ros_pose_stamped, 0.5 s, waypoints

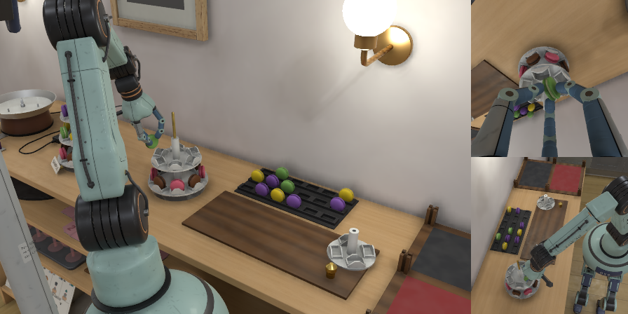R 273 -390 1038, -4 -28 -96, 48 -85 23, 22, tips 0 -18 147, 17 10 147, -16 10 146. Base. Camera -681 469 1656, 53 -70 -48, -80 -59 -1
pose: {position: {x: 0.2732, y: -0.3904, z: 1.0382}, orientation: {x: 0.959, y: 0.243, z: -0.056, w: 0.134}}
gripper: {position: 0.0221}
thumb: {thumb_x: 0.0000, thumb_y: -0.0179, thumb_z: 0.1467}
index: {index_x: 0.0175, index_y: 0.0098, index_z: 0.1469}
middle: {middle_x: -0.0164, middle_y: 0.0102, middle_z: 0.1464}
base: {forward: 0.0000, left: 0.0000, turn_left: 0.000}

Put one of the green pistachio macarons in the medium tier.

pose: {position: {x: 0.2885, y: -0.4361, z: 1.0301}, orientation: {x: 0.928, y: 0.334, z: -0.047, w: 0.158}}
gripper: {position: 0.0076}
thumb: {thumb_x: 0.0000, thumb_y: -0.0137, thumb_z: 0.1452}
index: {index_x: 0.0117, index_y: 0.0061, index_z: 0.1451}
middle: {middle_x: -0.0120, middle_y: 0.0084, middle_z: 0.1445}
